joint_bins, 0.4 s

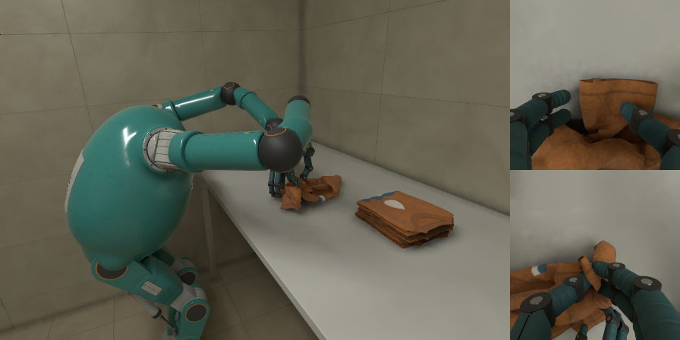R joints 95 86 -52 118 101 -97 -123, 447 -275 119, 0 0 -100, -100 0 0, 0, tips 0 -9 147, 12 4 148, -12 7 147. L joints 136 19 -102 80 -67 68 126, 455 -126 31, 1 1 -100, 73 69 2, 53, tips 0 36 145, 12 -34 147, -12 -34 147. Torso joints 375. Base. Camera -21 -1042 490, 36 87 -34, 91 -40 -5

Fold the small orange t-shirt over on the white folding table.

128 128 128 128 128 128 128 0 128 128 128 128 128 128 128 128 128 127 127 127 127 127 127 128 108 128 128 128 128 128 128 128 128 128 128 128 128 128
